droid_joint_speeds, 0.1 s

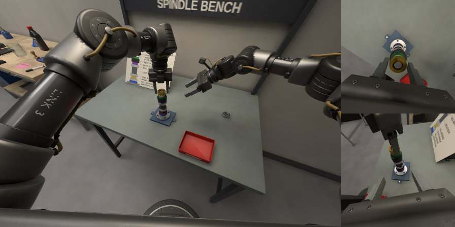R joints 99 28 -107 78 -31 33 -106, 649 -63 239, 6 76 -64, 100 -9 0, 72. L joints 111 -10 -138 48 -63 49 -23, 663 74 218, 0 0 -100, 12 -99 0, 51. Torso joints 750. Camera 129 3 625, 67 3 -74, 4 -100 0

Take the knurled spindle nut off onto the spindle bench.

[0.01, 0.00, 0.00, 0.00, 0.00, 0.00, 0.01, 0.35, 0.01, 0.01, 0.01, 0.01, -0.01, -0.01, -1.91, 0.54, -0.004]
